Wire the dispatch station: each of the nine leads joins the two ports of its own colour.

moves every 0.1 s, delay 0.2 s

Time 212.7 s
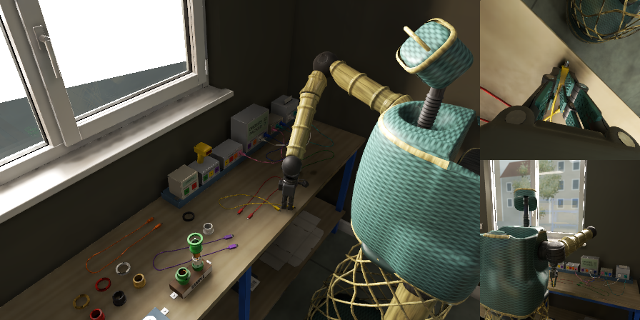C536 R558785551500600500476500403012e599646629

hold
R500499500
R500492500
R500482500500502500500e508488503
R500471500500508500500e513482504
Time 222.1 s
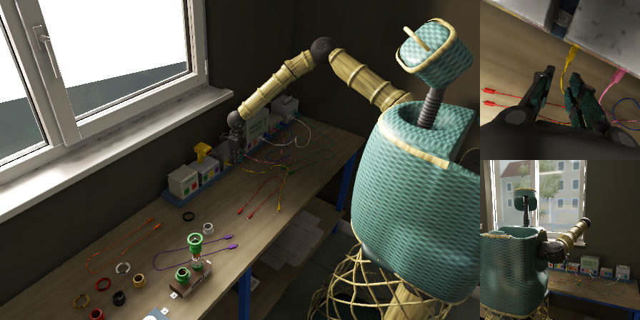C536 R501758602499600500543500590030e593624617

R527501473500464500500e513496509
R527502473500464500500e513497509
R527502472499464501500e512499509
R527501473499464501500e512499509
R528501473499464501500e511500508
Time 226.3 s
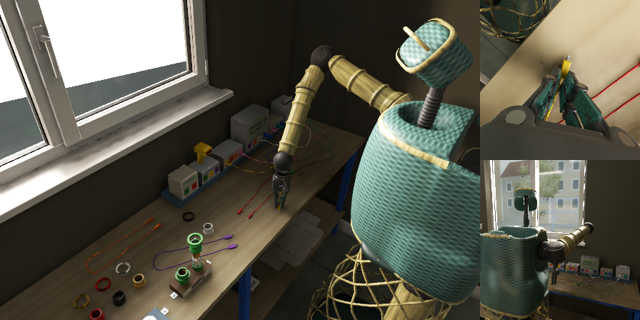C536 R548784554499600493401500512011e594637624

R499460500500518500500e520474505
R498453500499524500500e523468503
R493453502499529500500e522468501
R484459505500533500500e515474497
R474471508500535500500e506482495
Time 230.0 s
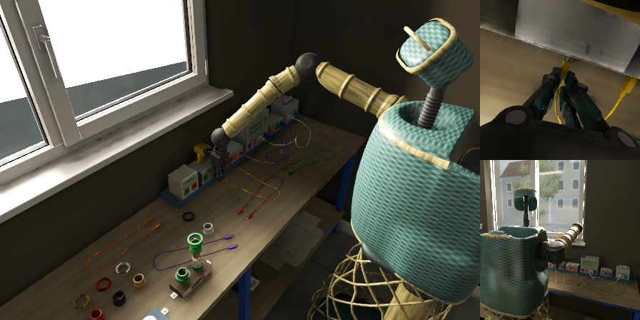C536 R476767584492599507562500579011e574639604

hold
hold
R495499504501500502500
R493499505
R492499506502500503500
R491499507503500504500
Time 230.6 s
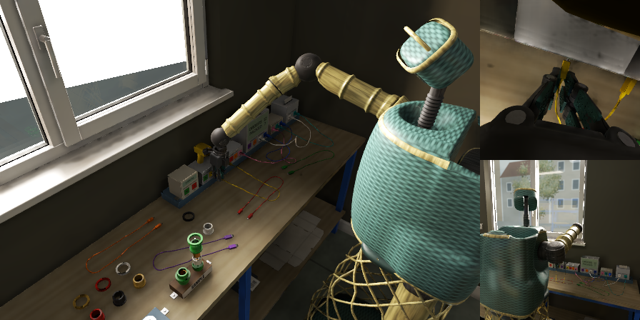C536 R476768584492599507562500578011e574639604

hold
R493499506502499503500
hold
hold
R496498503502500503500
R500498500
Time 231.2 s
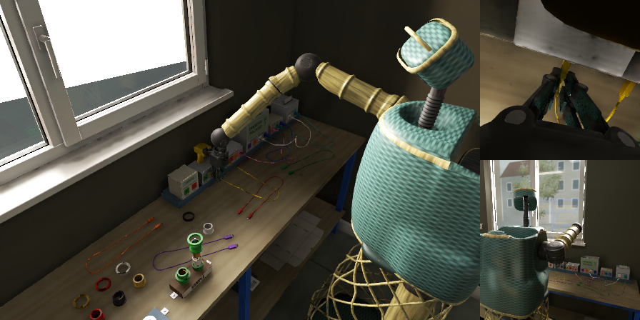C536 R475768585490599508562500579011e573639603

R501498500
hold
hold
R501499499500500500500
hold
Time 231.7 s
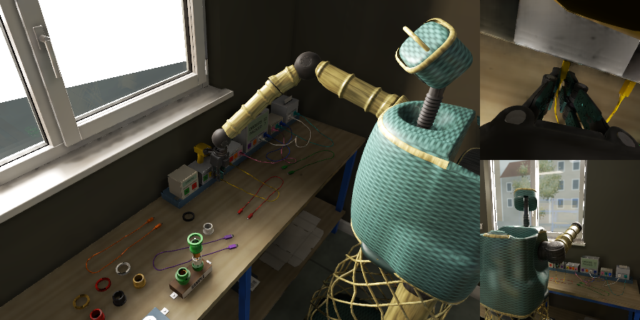C536 R475768585489599509562500579011e574637603

hold
hold
R500499500
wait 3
R500499499500500500519
hold
R501500500
hold
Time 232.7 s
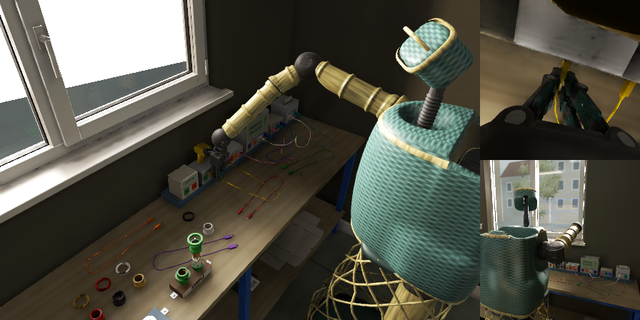C536 R475768585489599509562500579014e574637603

R501499499
R502494498501500501500
R505489496501499501500
R509483492500497500500
R513480487500492499500
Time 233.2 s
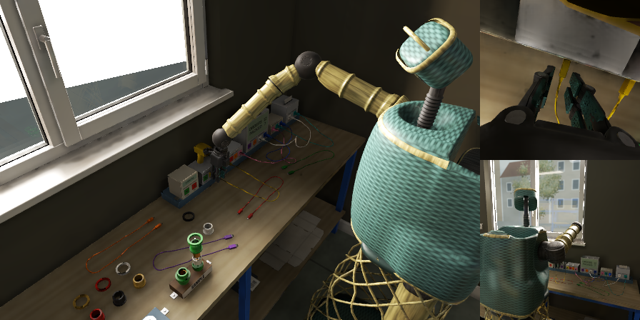C536 R475767585488599509562500579030e574635602

R515483483499483499500e513488510
R517490480498474498500e514498516
R516496479498468497500e511506516
R514500479499465496500e508510514
R514503478500464496500e505513512
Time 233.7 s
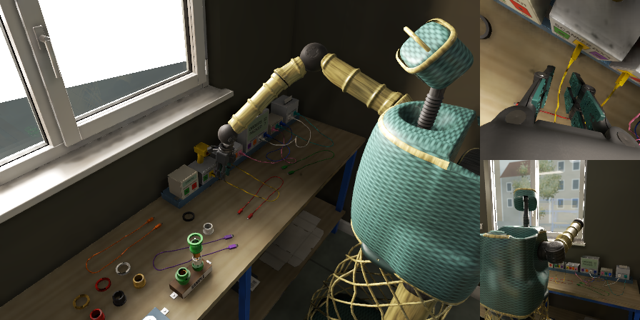C536 R482759577487599506540500591030e579628606

R514503478500464496500e504512510
R515503478500464496500e501511506
R516504478500464496500e500510504
R518508475501464496500e498509501
R518511474502465497500e495509498
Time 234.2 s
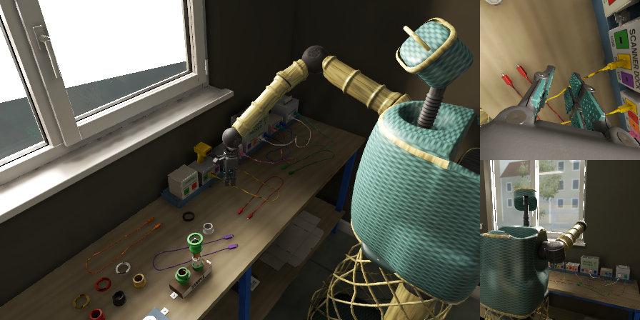C536 R490759565493600499474499597030e582634611

R518513473502469498500e492510495
R517516475501475498500e492508494
R515517479500484498500e491509493
R511515485500491499500e493506494
R506510491500495500500e495505496
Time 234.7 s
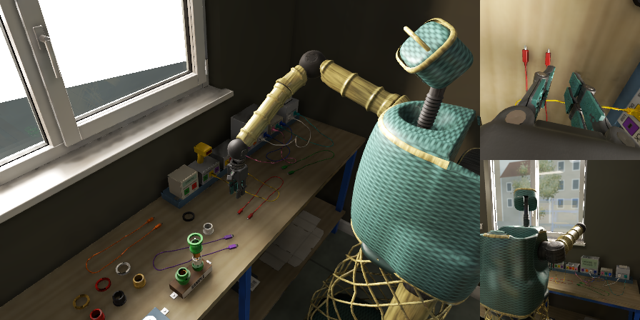C536 R501767551500600500422500563030e578639609

R503504496e498501498
Re499501499
R500500499
hold
hold
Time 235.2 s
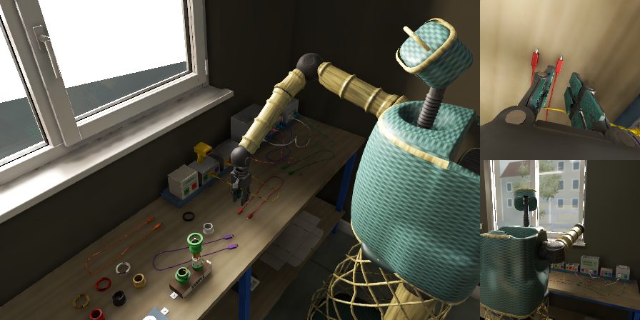C536 R503771547500600500418500558030e577640608

R502509499500498500500
R503519498500497500500
R503525498500497500500e494516498
R501525499501498500500e494518498
R501522500
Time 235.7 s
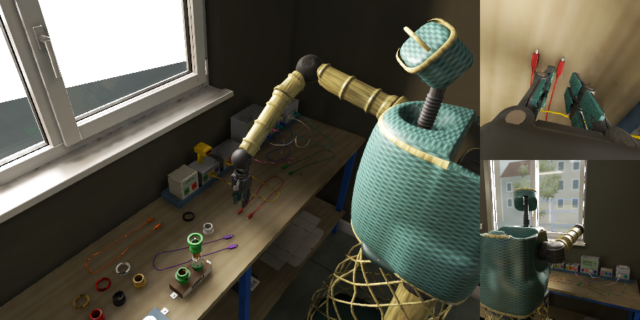C536 R504776546500600500417500555030e575644607

R501516499500499500500
R500509499
R500505500
hold
hold
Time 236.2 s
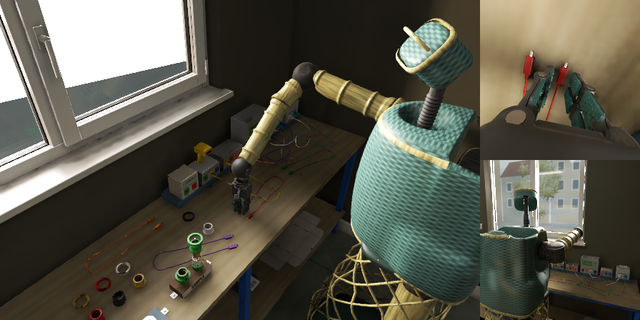C536 R504785546500600500416500554030e573649606

hold
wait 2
R500502500500500500490
R500502500500500500490
R500502500500500499490
R500502500500500500480
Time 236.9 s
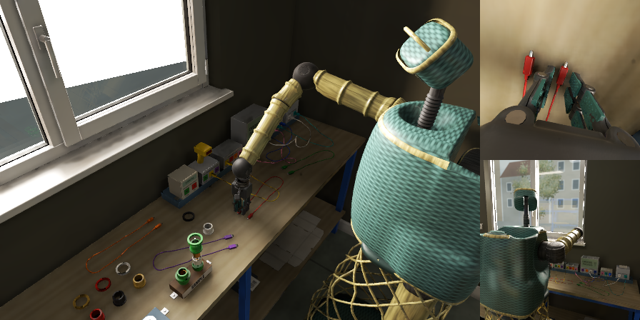C536 R504785546500600500416500554020e573649606

hold
hold
hold
hold
R501497499
R501490499
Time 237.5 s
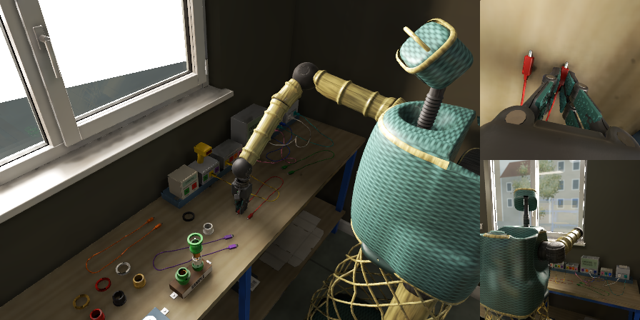C536 R504785546500600500416500554011e573649606

R500479500500503500500e505487503
R500470500500508499500e507480503
R500462501500515499500e510474504
R501456504500521500500e513468504
R503458513500526500500e517468507
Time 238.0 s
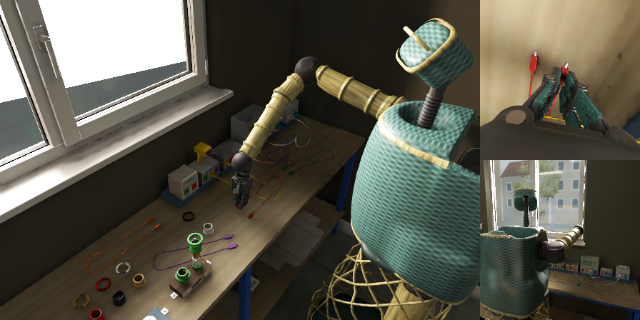C536 R504775546500600500420500561011e575644607

R505467525500530500500e520473511
R508480538500532499500e523480516
R509492548500533499500e524486518
R510499552500533500500e524492519
R510499553500533500500e525492519
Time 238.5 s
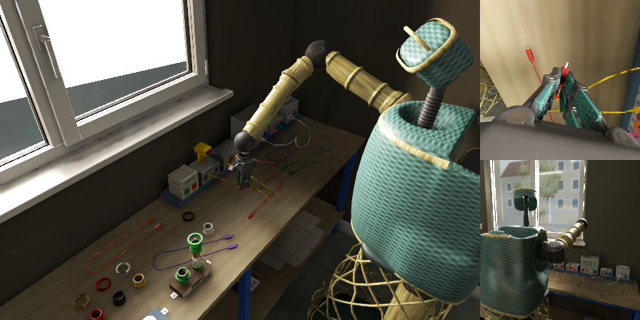C536 R507758559500600500463500593011e585628612

R511500553500533500500e523493517
R511500553501533500500e522493515
R510501552501533499500e521496514
R509503553500533499500e519500514
R503511547500528500500e510506510
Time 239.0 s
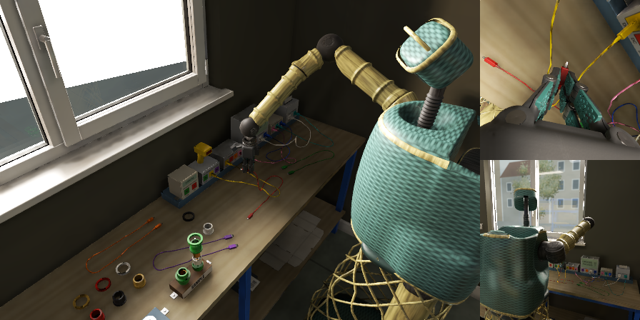C536 R513758591500600500531500595011e601624624

R493522536501520500500e497516505
R485525525501513500500e488521500
R479518519501506500500e487520498
R480508515501502500500e490515498
R485502511e494510499
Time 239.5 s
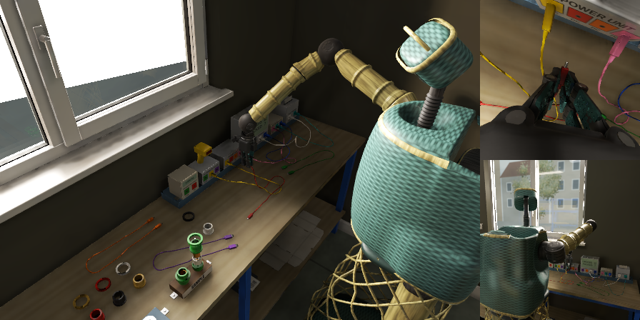C536 R510767609500600499561500579011e601630627

R490500507
R494500503
R496500501
hold
hold
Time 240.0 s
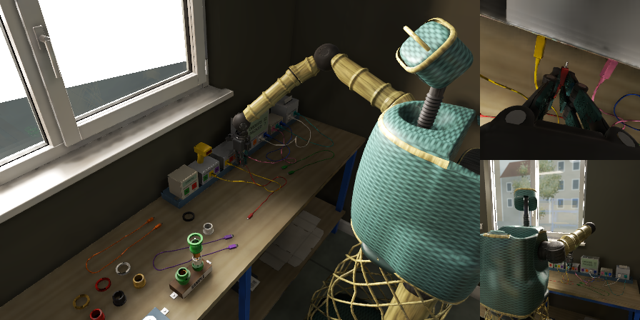C536 R504768614500600500562500579011e598636626

hold
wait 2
R493498502
R487498504
R487499504
R491500504
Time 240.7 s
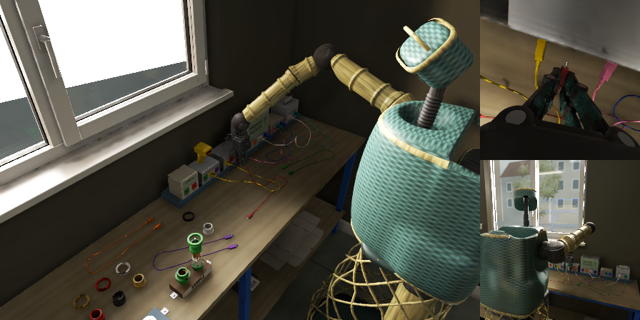C536 R502767615500600500562500579011e596637625

R494499504
R494499505
hold
hold
hold
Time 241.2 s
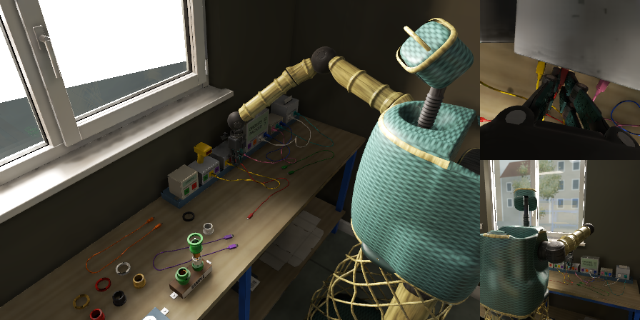C536 R498767617501600499562500579011e595639625

hold
R495499504
R493499506
R491499507e500505501
R490499508
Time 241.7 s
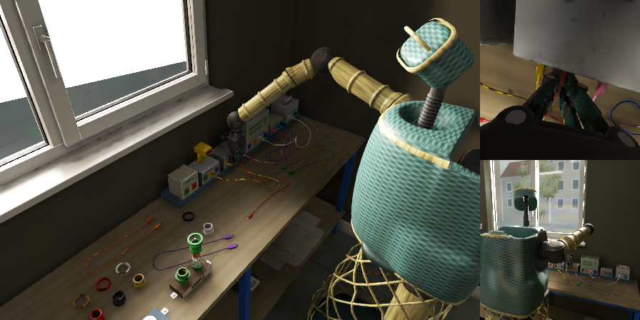C536 R498767617502600499562500579011e594640625

R491499507
R492499506
hold
hold
R496499503
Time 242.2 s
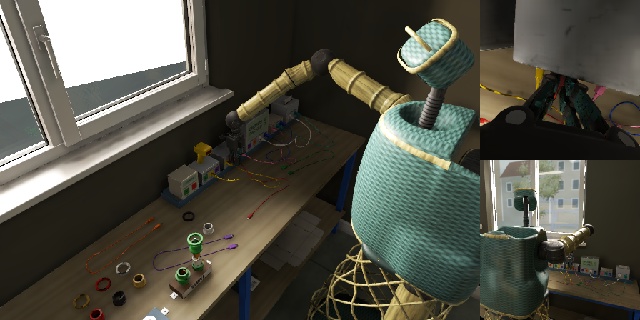C536 R497767618502600499562500578011e594642625

R500499500
hold
R500498499
hold
R500498499
R500498499500500501519
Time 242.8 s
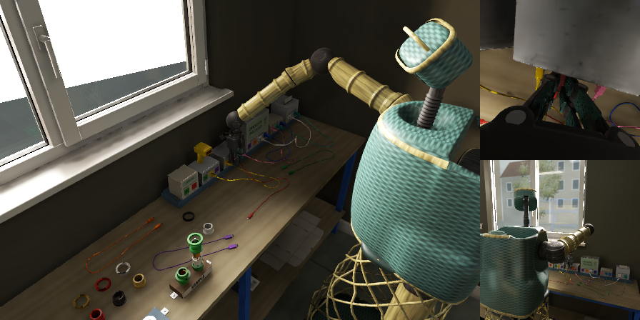C536 R497767618501600500562500579011e594640625

hold
hold
hold
hold
R502497499
R505492497
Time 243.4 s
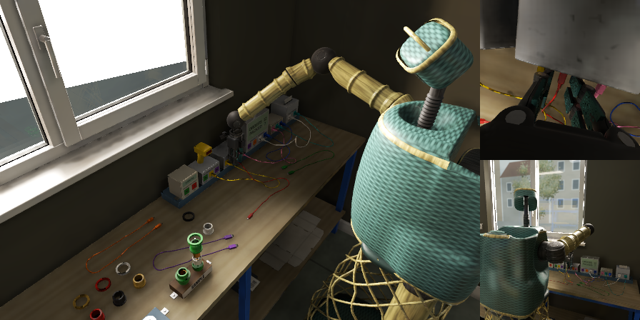C536 R497767618500600500562500579030e595640625

R508485492500499500500
R510480487500496500500
R512481477500489500500e507483500
R513487465500480499500e505487499
R511495457500473499500e500492497
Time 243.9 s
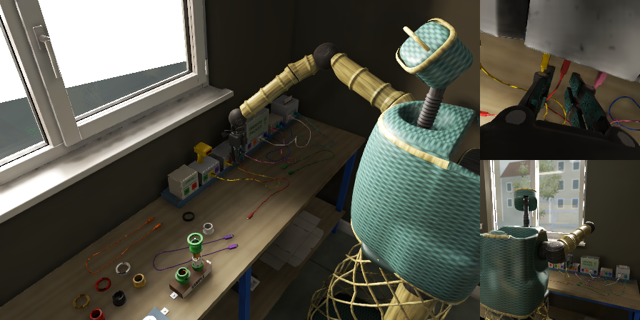C536 R500761614499600500560500580030e597633625

R509500453500469500500e496495495
R509502451500467500500e493498494
R509501451500467500500e491500493
R509501451499467500500e490501492
R509502451499467499500e488503491
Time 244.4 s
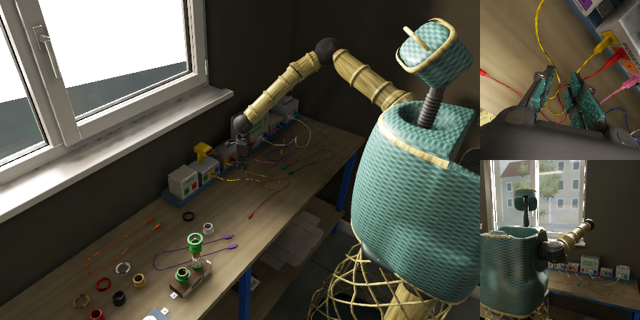C536 R506759589500600501507499600030e596629622

R509502451500467499500e487502490
R509503450499467500500e486503489
R509507450499467500500e483504486
R509511450500469500500e480508484
R508515455500475500500e480511485
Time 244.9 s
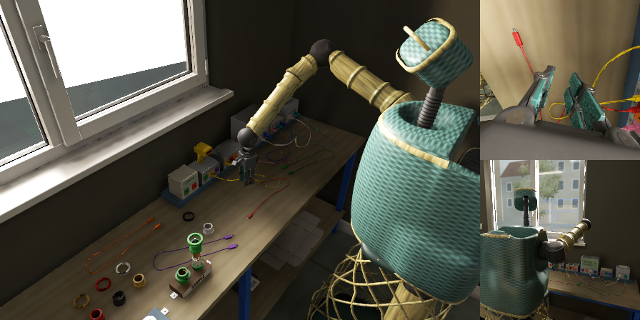C536 R510760565500600500452500588030e590629617

R507518463499482500500
R505517474499488500500
R504514482500493500500
R502509490500496500500
R501504495
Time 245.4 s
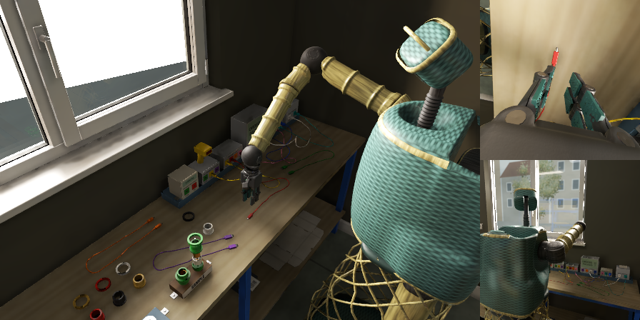C536 R515769542500600500419500559030e579635608

R501502498
hold
hold
hold
R501509498e498508501
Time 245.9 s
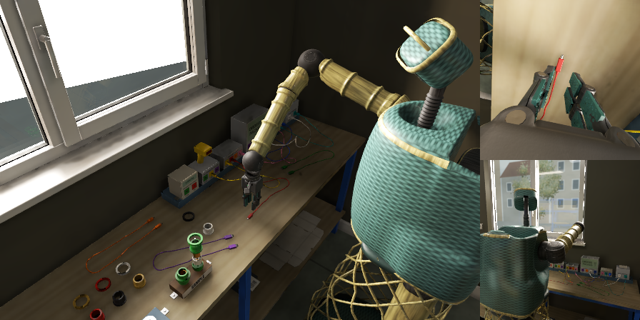C536 R515771540500600500418500557030e578636607

R502519497
R503525497
R502525498
R501521499e495516499
R501516500
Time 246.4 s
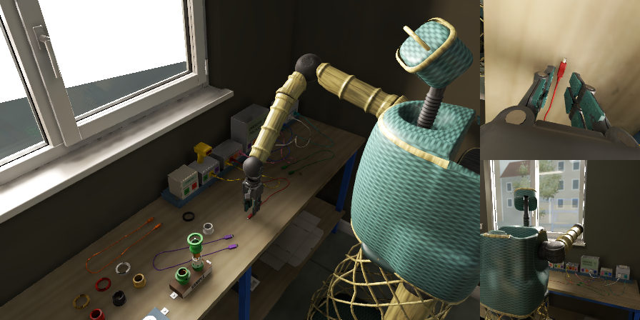C536 R516779539500600500418500557030e575640606

R500509500
R500504500
R500502499
hold
hold
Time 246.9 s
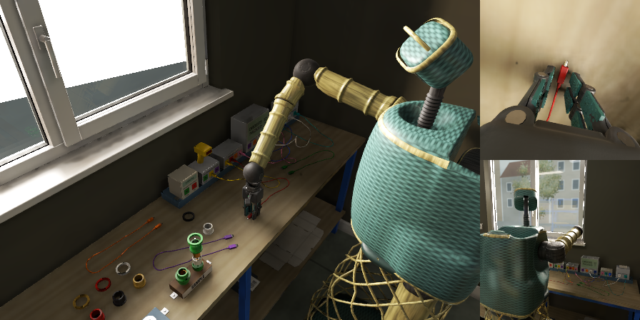C536 R516785539500600500418500558030e574645606

hold
hold
R500502499500500500490
R500502499500500500490
R500502499500500499473
R500501500
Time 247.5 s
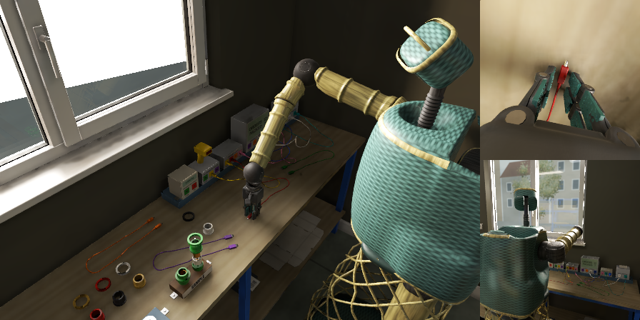C536 R516785539500600500418500558021e574645606

R500501500500500500500
hold
R500496499
R500488499
R500477500500504500500
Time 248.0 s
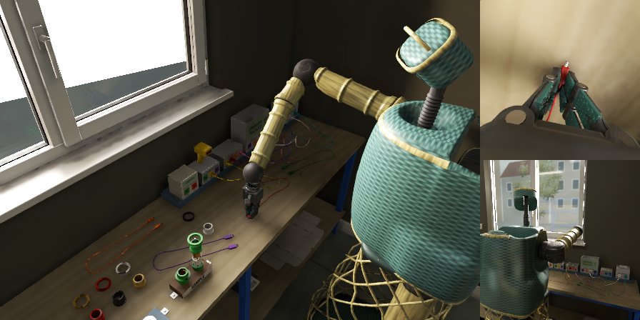C536 R516785539500600500418500558011e573646606

R501468500500511500500e509477503
R499461501500519500500e511474503
R495456502500526500500e512470502
R486459503500531499500e509474499
R475471506500534499500e501484493
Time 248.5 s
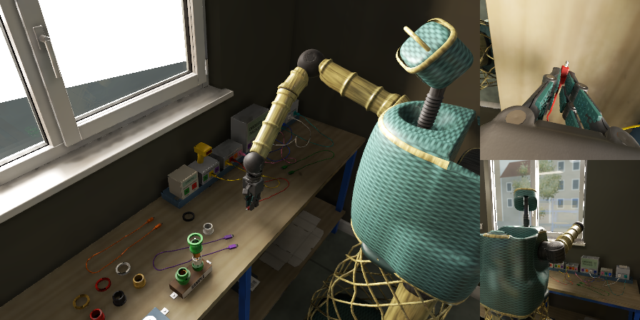C536 R516769539499600500432500574011e577635606

R465484508500535500500e494494490
R457493511500535500500e488503487
R454498512500536500500e485508485
R453500512501536500500e484510483
R453501512501535501500e482511481
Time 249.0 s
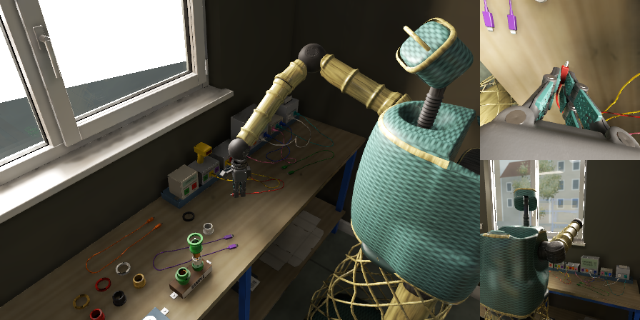C536 R499758543501600500491501600011e577628603

R452503513501535501500e481514480
R455510514501532501500e482518481
R463522515501525501500e482527484
R470525517501517501500
R474519519500509501500
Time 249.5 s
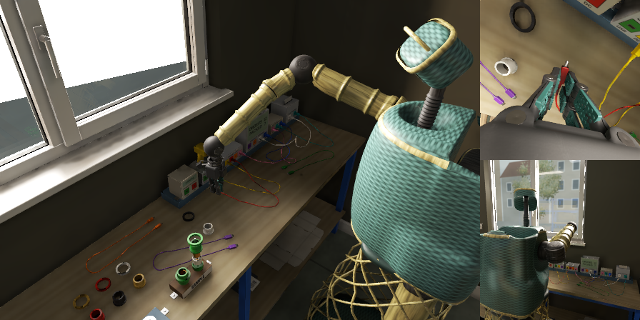C536 R474761551501600500552500586011e567637593

R479510516
R486504512
R491501507
R494500505
R496500503
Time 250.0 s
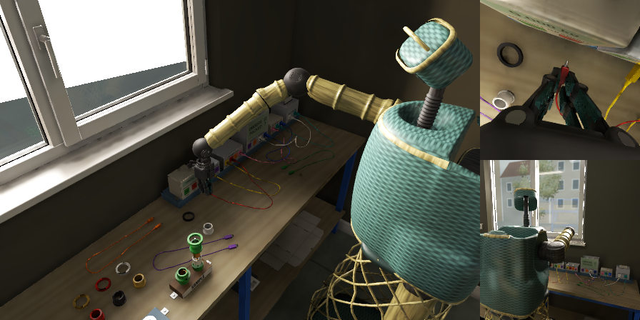C536 R462768559501600499562500579011e561649589

hold
R500500500
hold
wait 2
R494499501
R488498502e496510496
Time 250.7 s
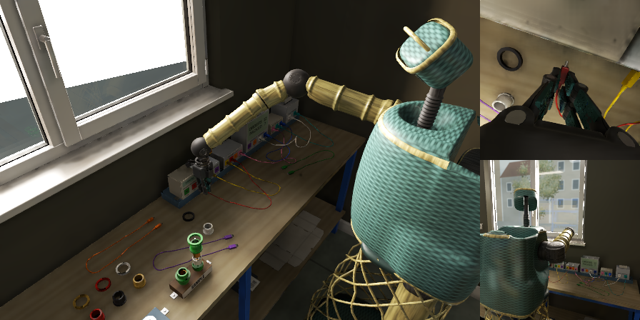C536 R461768560500600500562500579011e561650588

R488499503
R492500504
R493499505
R494499505
hold
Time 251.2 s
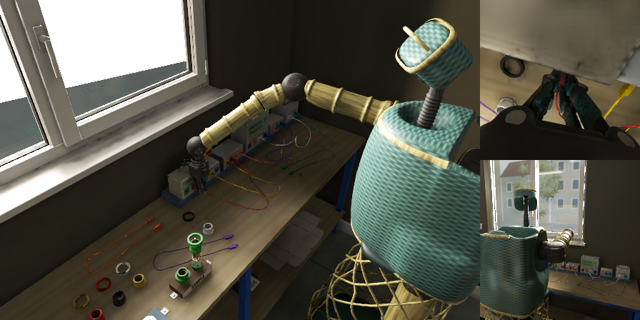C536 R456767562501600499561500579011e559654587

R497499502501500501500
R497499502
hold
hold
R495499503
R493499505
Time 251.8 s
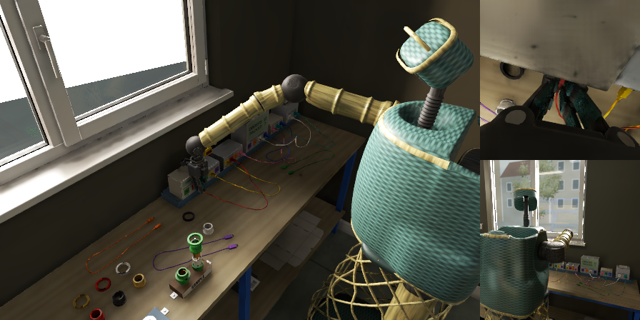C536 R455767562501600500562500579011e559655586

R492499506
R491499507501500502500
R491499507
R492499506
hold
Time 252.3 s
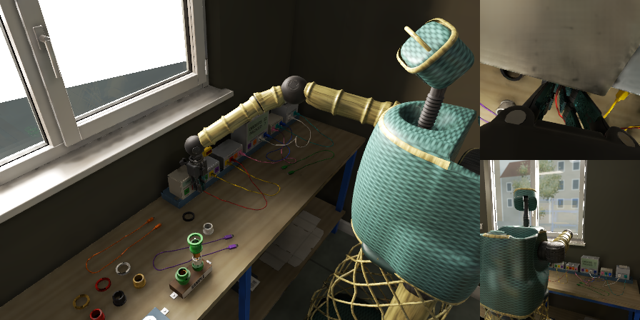C536 R454767563501600499562500579011e558656585

hold
R497499503
R500499500
R501499499
hold
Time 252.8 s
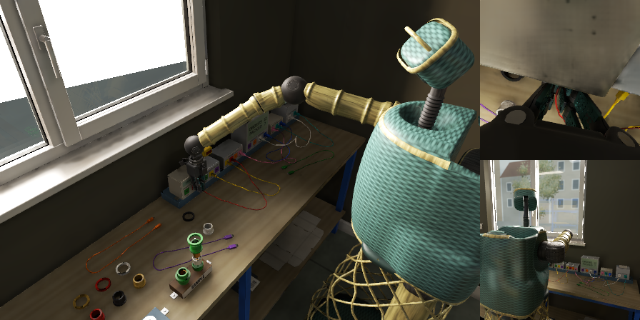C536 R454767563501600499562500579011e558656585

hold
hold
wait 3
R501499499500500500519
hold
hold
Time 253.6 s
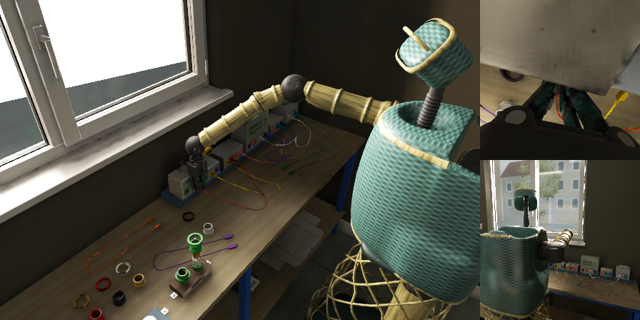C536 R454768563500600500562500579011e559654586

hold
R500499500
R502494498
R506488495500499500500
R510482491500495500500
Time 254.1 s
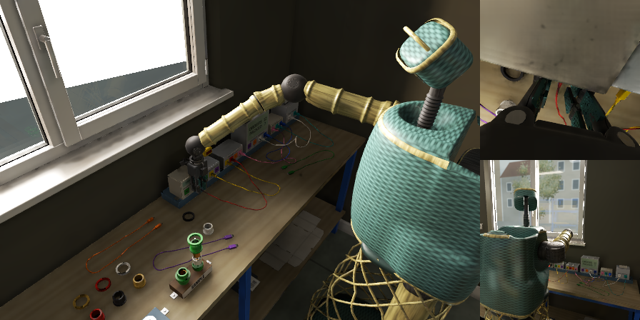C536 R454767563500600500562500579030e559654586

R512480488500489500500
R512485485500480500500e507486507
R510491484500472500500e505493506
R509496484500467500500e503498505
R507498483500465500500e502503505
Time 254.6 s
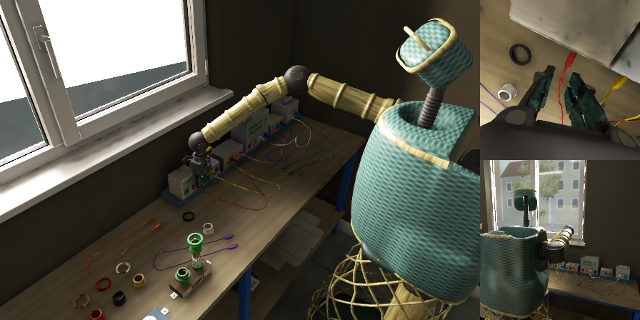C536 R459759558499600500547500588030e562645588

R507500483500464500500e502505505
R507501484499464500500e502505505
R507501485499464500500e502505505
R507501484499464501500e502505505
R506500484500464501500e501506504
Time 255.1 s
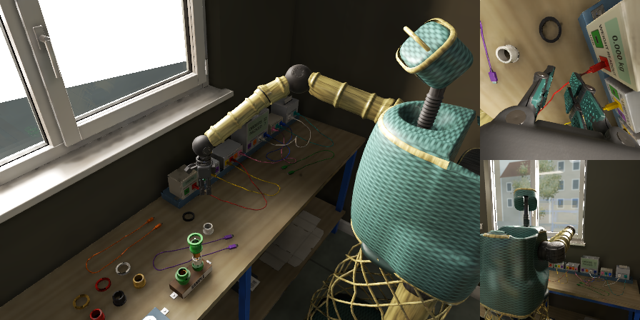C536 R463758549499600500483500599030e563646591

R507500483500464500500e501506503
R507501484499464500500e501506503
R507501483499464500500e501507503
R506501484499464500500e500508502
R506501484499464500500e500509502
